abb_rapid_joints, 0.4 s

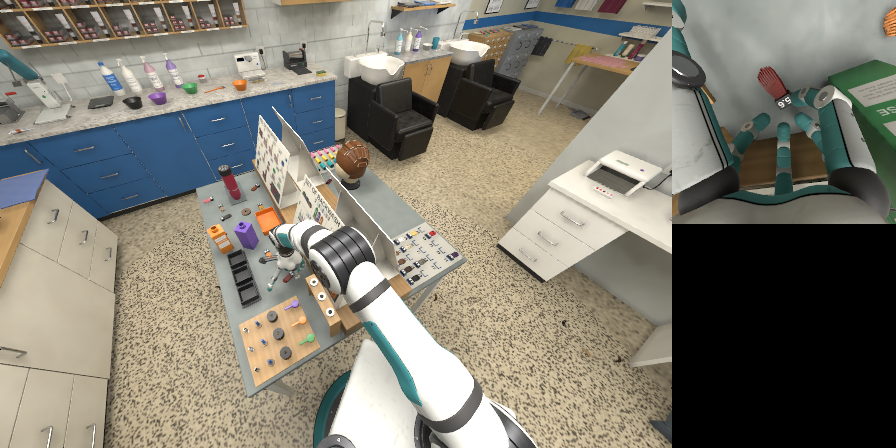R joints -63 65 70 0 46 79, 352 586 38, 0 0 -100, 96 -26 0, 93, tips 0 -119 127, 25 -8 147, 13 18 147, -14 18 146, -25 -8 147. Torso joints 762. Base. Head 25 50. Camera 11 223 903, 58 27 -77, 42 -91 0
MoveAbsJ [-63.4,64.6,69.6,0.1,45.8,78.6], vmax, fine, tool0;
g_MoveTo 93.1;
Set_thumb [0.0,-118.6,127.1];
Set_index [25.2,-8.2,147.0];
Set_middle [12.9,18.4,146.7];
Set_ring [-13.6,18.1,146.3];
Set_little [-25.4,-8.2,147.0];
Set_torso [761.9];
Set_base [0.0,0.0,0.0];
Set_head [25.1,50.0];

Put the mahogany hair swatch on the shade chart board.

MoveAbsJ [-63.2,67.6,66.7,0.1,45.6,79.1], vmax, fine, tool0;
g_MoveTo 93.5;
Set_thumb [0.0,-118.6,127.4];
Set_index [25.9,-8.3,147.0];
Set_middle [12.9,18.9,147.1];
Set_ring [-13.5,17.8,146.2];
Set_little [-25.3,-8.2,147.0];
